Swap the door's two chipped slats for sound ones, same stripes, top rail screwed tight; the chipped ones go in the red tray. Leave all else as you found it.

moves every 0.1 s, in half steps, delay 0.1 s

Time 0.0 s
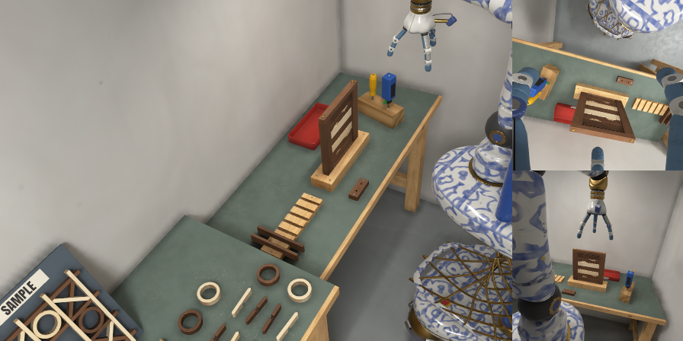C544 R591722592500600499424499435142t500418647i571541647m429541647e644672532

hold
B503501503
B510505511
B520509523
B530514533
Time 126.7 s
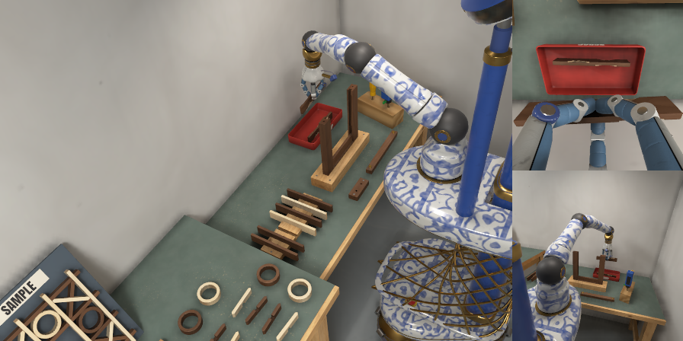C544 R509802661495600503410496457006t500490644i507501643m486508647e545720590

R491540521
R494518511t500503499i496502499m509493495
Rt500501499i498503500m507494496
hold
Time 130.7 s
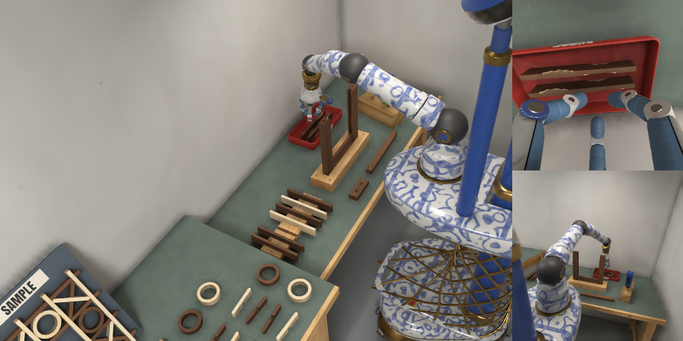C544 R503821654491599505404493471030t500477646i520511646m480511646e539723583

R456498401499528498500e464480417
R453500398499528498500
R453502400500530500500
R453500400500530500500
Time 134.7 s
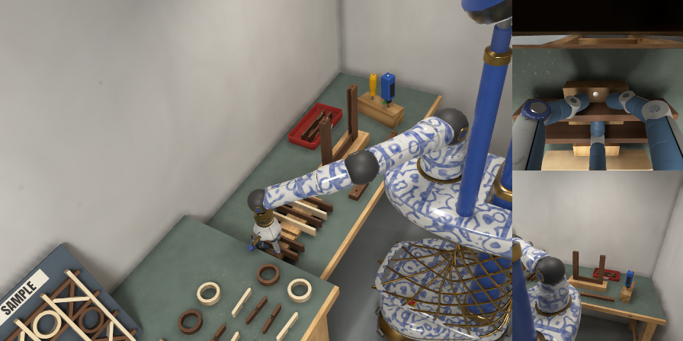C544 R459839507504600505457497590020t500481645i516509645m485509645e533746498

Rt500502501i499499501m502499501
Rt500504500i497498500
Rt500505500i496498500m504498500
Rt500505500i496498500m504498500
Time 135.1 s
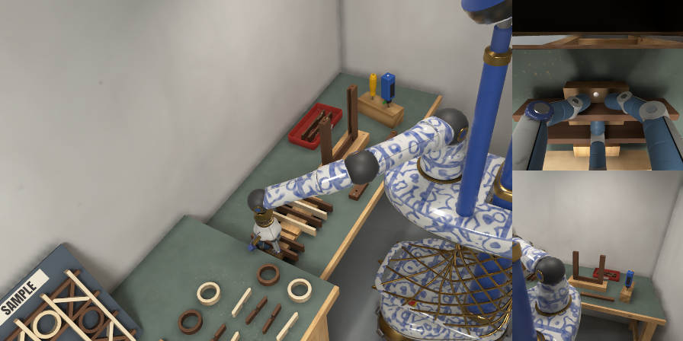C544 R459839507504600505457497590017t500483646i515508646m485508647e533746498

Ri496498500m499500500
Rt500501499i498499499m504498498
Rt500503498i495498497m508495496
hold
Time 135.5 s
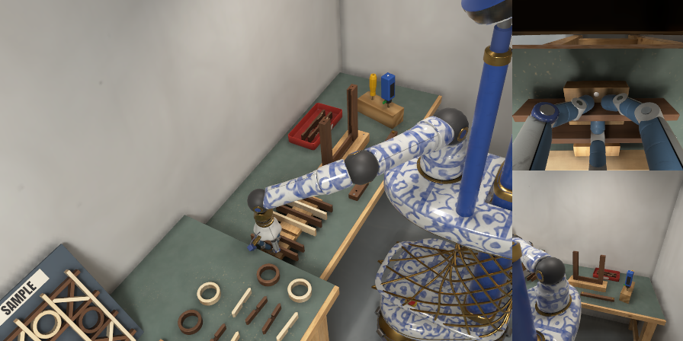C544 R459839507503600505457497590013t500486646i512506646m486508647e533746498

Rt500505499i495498498
Rt500504499
hold
Rt500503498
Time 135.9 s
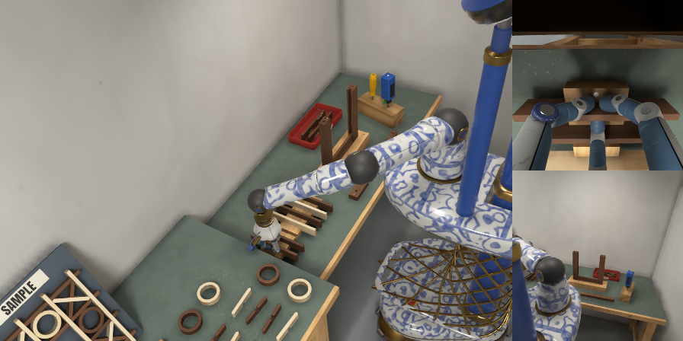C544 R459839507503600505457497590010t500487646i510505645m486508647e533746498

R500498500i497500499
R500484500m507496497
R500462500t500501499i499502500m506496497
R503438501
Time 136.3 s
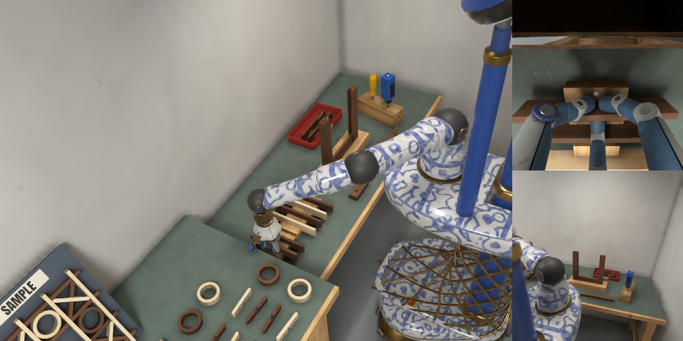C544 R459835507504600506457496590010t500488645i510505645m486508647e533744498

R504424505t500501500
R510416515500496500500
R521416530499490498500e522440495
R534418547497484499500
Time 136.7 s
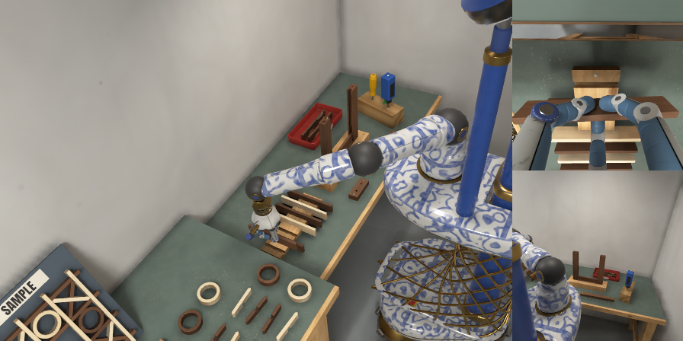C544 R461821509503600505455497589011t500487646i511505645m486508647e537732497

R541420559497482499500
R546422566499480498500
R547422567499478496500
R547420567499478496500
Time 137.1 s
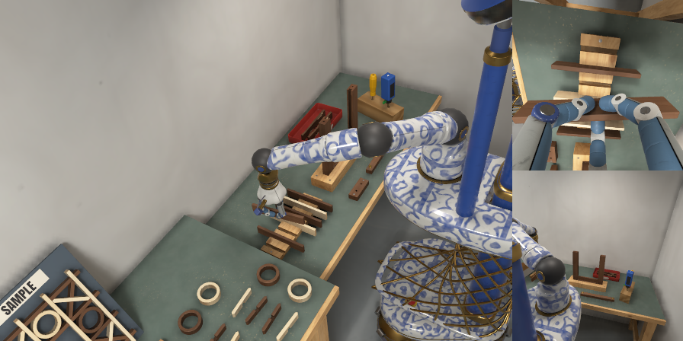C544 R469805521503600504443498582011t500487646i511505645m486508647e543716499

R547420569497480497500e532434526
R547422567497480499500
R545422568499478498500
R545420568499478496500
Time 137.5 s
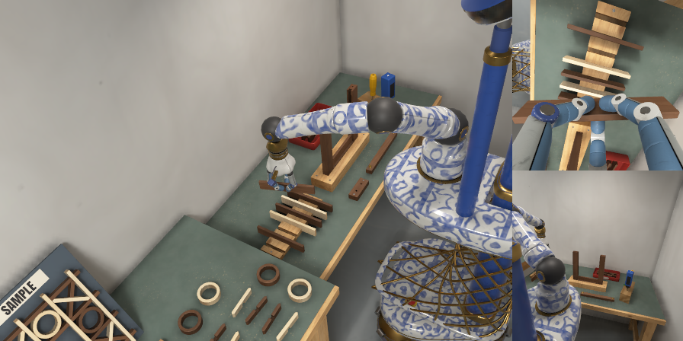C544 R479788535502600502431500573011t500487646i511505645m486508647e551702505

R546420570499478496500
R547422567499480496500
R547420567497478499500e535456538
R547426569497476499500
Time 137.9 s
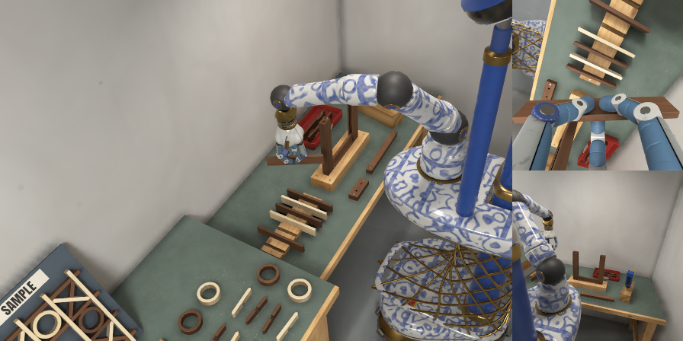C544 R489772549503600500421502561011t500487646i511505645m486508647e559691514

R549432573497474497500
R550448577497470497500
R552466576497464497500
R551482574497460497500
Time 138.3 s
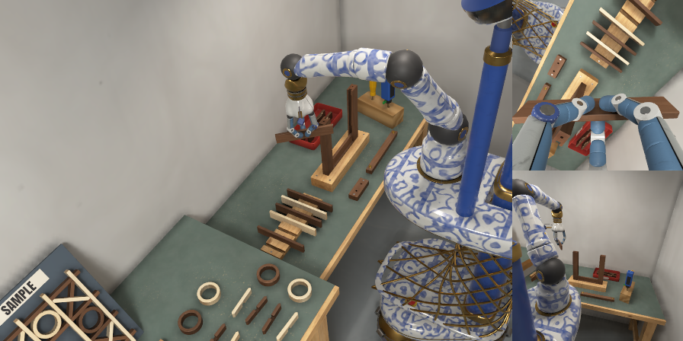C544 R499760564503600498410504543011t500487646i511505645m486508647e566683524

R547492569495462498500i499503500m505495497
R546498566495462498500e507492534
R548498567495462498500
R546498566497462497500
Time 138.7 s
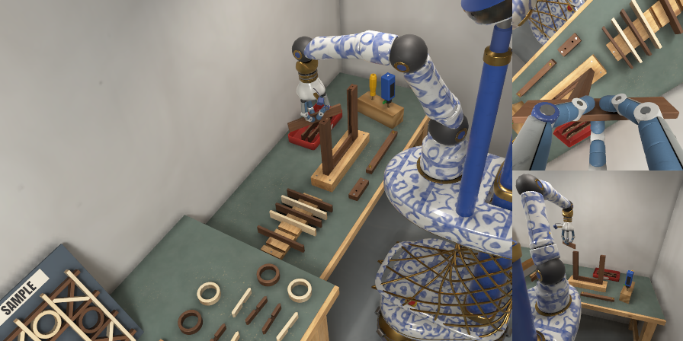C544 R509758578505600495401506516011t500487646i511506645m486508647e569680532

R546498566497462497500
R546500566495462498500
R548500565495462498500
R546498566495462498500
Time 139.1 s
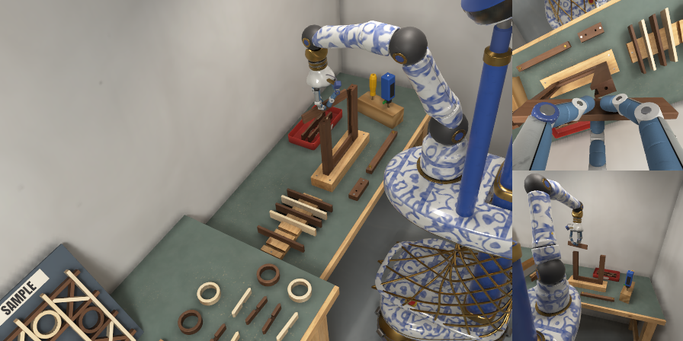C544 R519758592508599493401507489011t500487646i511506645m486508647e570679540

R546498566495462498500e490504528
R540500557497466497500
R534500547497472499500
R523506531497480499500
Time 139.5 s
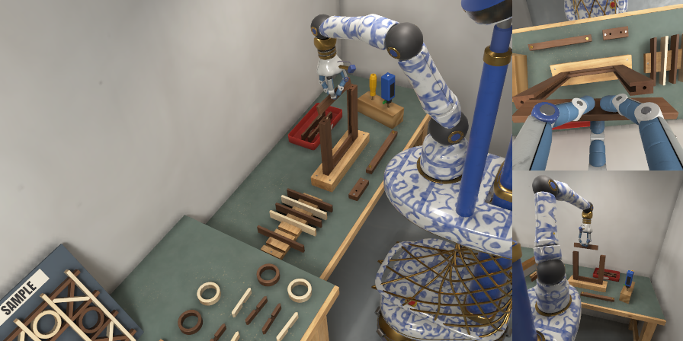C544 R528758605511599492407507463011t500487646i511506645m486508647e568680546

R515512520499488498500
R506512509
Rm507496497
hold
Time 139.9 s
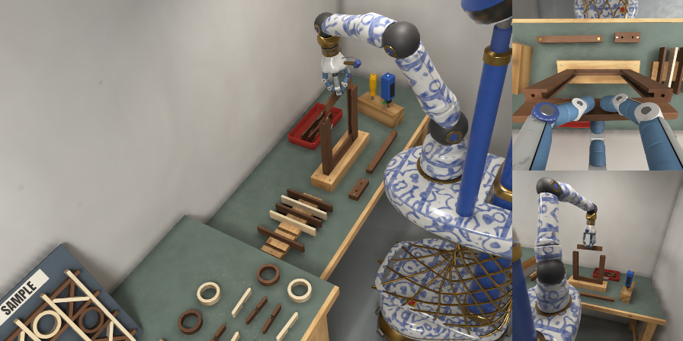C544 R531760608512599492410507456011t500487646i511506645m486508647e567681547

hold
R498512501499500498500
R499524503499500496500
R499530503498502494500
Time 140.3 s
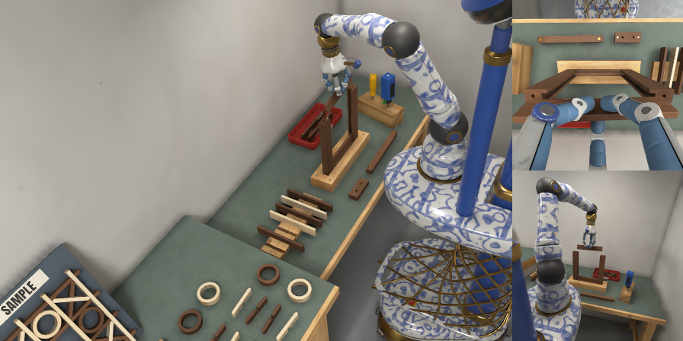C544 R531761608513599492410508456012t500487646i511506646m486508647e566681548

R499526503498502494500
R500518500
R500512500
R494506502
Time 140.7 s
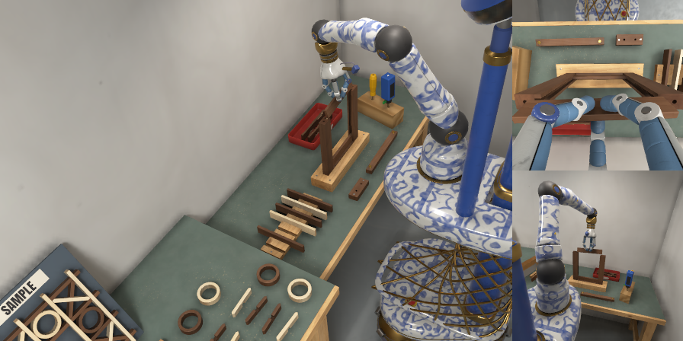C544 R530766609515598491410510457012t500487646i511506646m486508647e563683548

R491502504
R492500501
R497498497
R500498494503502501500
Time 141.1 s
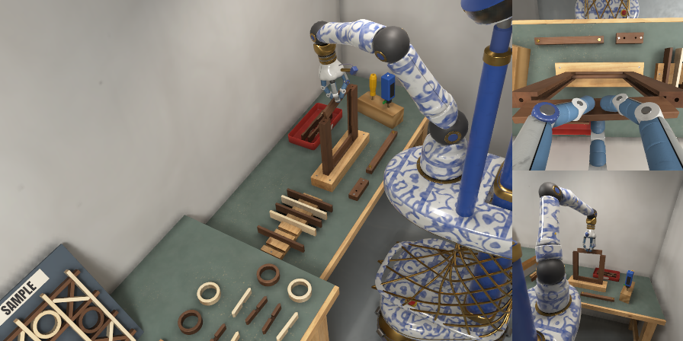C544 R529767609516598491410510457012t500487646i511506646m486508647e561684549

R501500493501504504500
R505502496499504507500
R506504498495502509500
R503504501496500506500
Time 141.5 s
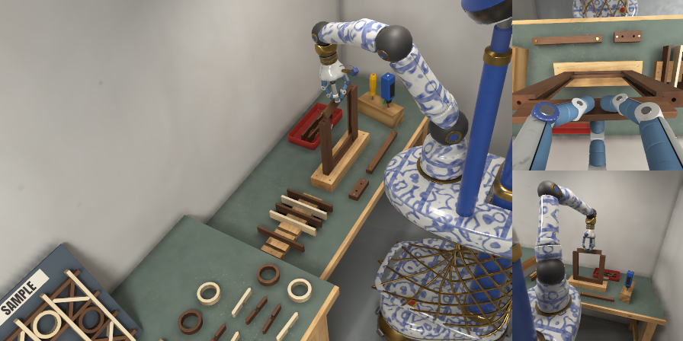C544 R529767608512599490409507459012t500487646i511506646m486508647e564682548

R501502502497498503500
R499500503500494504500
R499500503502492506500
R500500500506494509500
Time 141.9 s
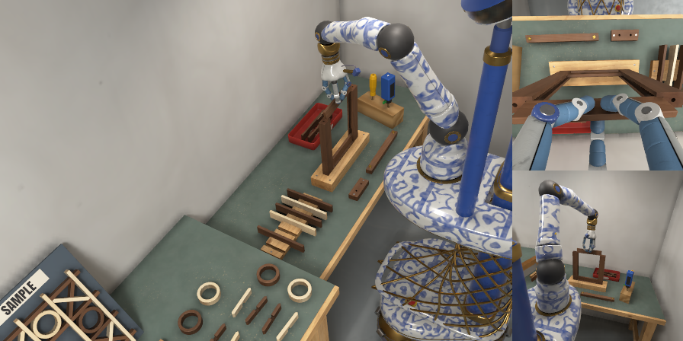C544 R529768608509599489410503457012t500487646i511506646m486508647e565682549

R503500497507498512500i497499499m506497497
R505500496508502514500
R507502497510504515500
R506506498510502513500e536484488
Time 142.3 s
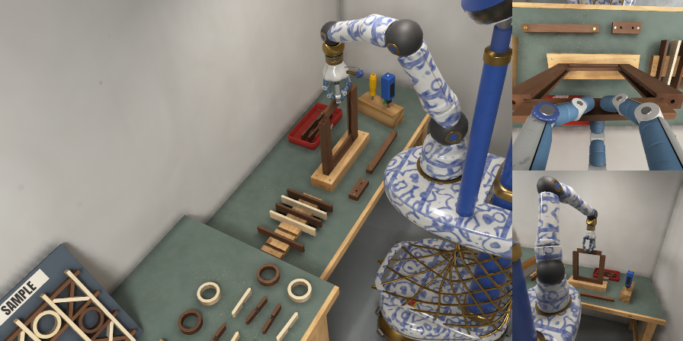C544 R530768608499600495410497456011t500487646i511506645m486508647e573678547

R506506498506502510500
R502504499
R500502500501500502500
hold
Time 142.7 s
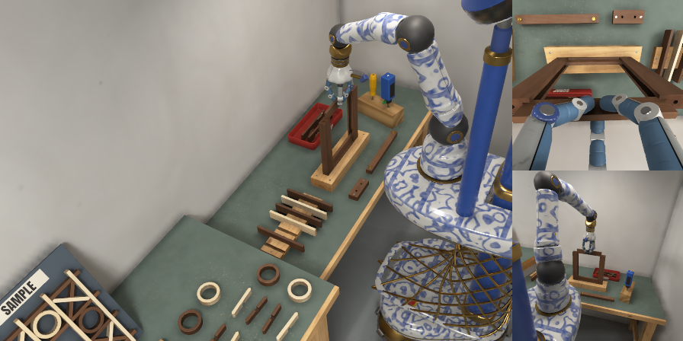C544 R530769608494600498410494457011t500487646i511506646m486508647e576677546

hold
R502502499499500503500t500503499i496499499m507496497
R503506501497500503500t500504498i495498498m509495496
Rt500505498i494498497
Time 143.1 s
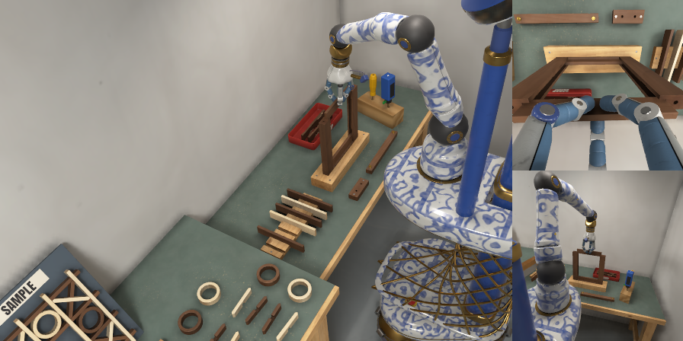C544 R530770608493600498410493457011t500487646i511505646m486508647e576677547

R501504502m509495495
R500504500504500499500
R497506499507500495500m510494495
R497510499i496500499
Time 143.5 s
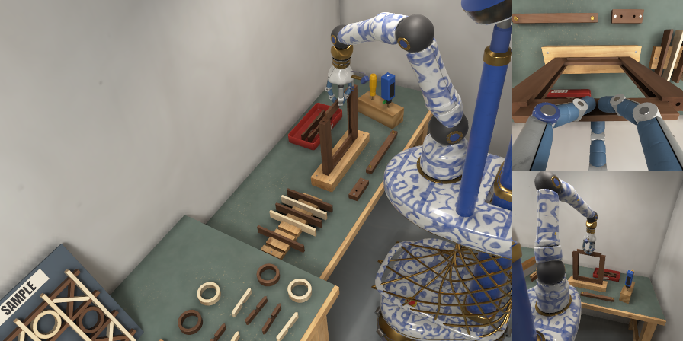C544 R531771608493600499410493457009t500488646i509504644m486508647e576677546

R499516498
R502528499
R502538499
R500546500i496501499m509493495
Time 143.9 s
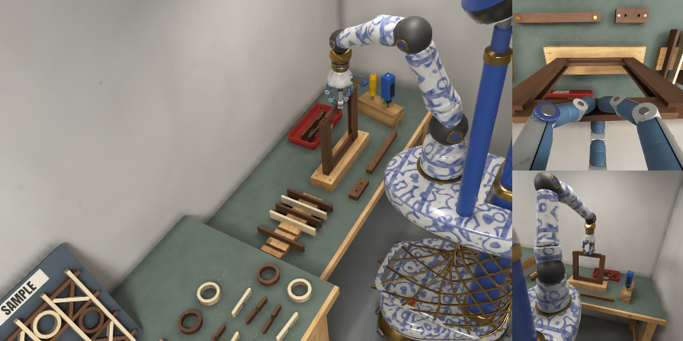C544 R531776608495600500410495457009t500488646i509504645m486508647e573678546

R499550498t500504497i495501498m511492494
R501554497t500503498i496502499m510493495e467516505
R501556497t500504498i496502498m511493494
R500556500t500505498i495502498m512492493
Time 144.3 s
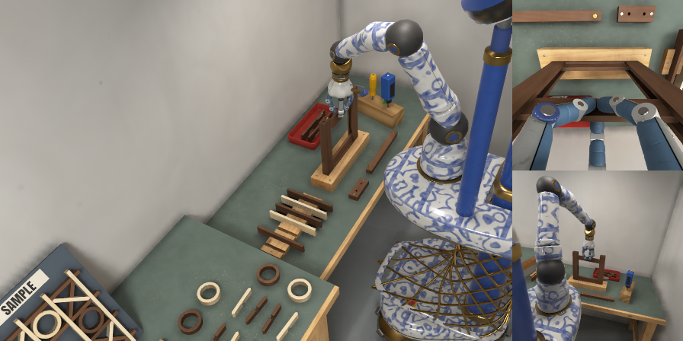C544 R531786608495600500410495457008t500489645i509503644m486507647e566681548

R500554500t500504498i496502499m511493494
R501554497t500504498i494498497m512494494
R501554497t500503498i496499498m510495495
R501554497t500504498i495499498m511495495
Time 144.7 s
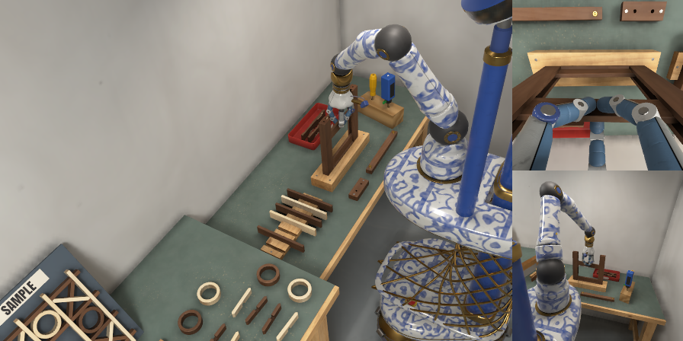C544 R530798607495600500410495457007t500489645i508503644m486507647e560685551

R501554497t500505498m512494494e469524515
R502554499t500506497i494499497m513493493e468526517
R502554499
R502554499
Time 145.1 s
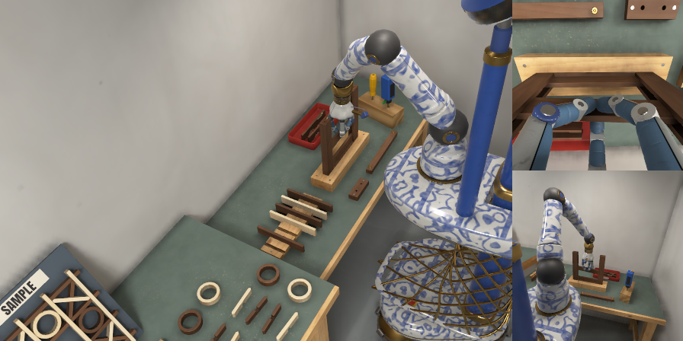C544 R531810607495600500410495457007t500489645i508502644m486507647e554690555

R501550497
R499540498
R499532498
Rt500503499i496501499
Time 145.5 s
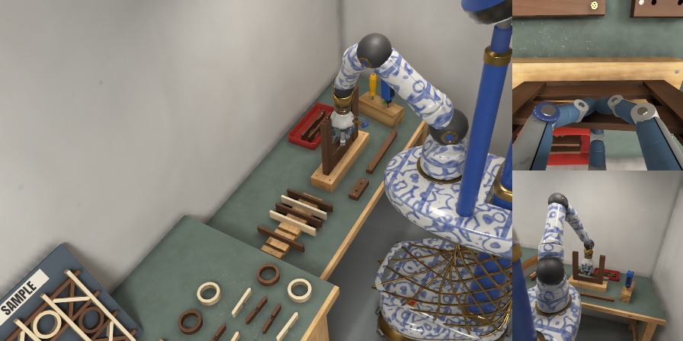C544 R530819607494600500410495457006t500490644i507501643m486507647e551694559

R502508499
hold
hold
R500500500m510494495
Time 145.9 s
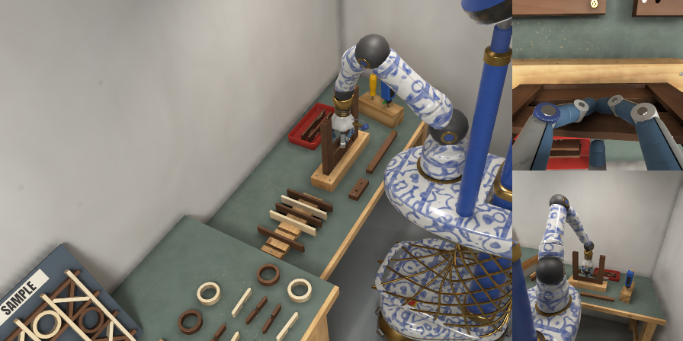C544 R531820607494600500410495457006t500491644i507502643m486508647e550694559

R500498500t500501500i499500500m503498499
Rt500499500i501500500m499500500
Ri501501500m499500500
Rt500498500i502501500m499501500
Rt500497500i502502500m499501499
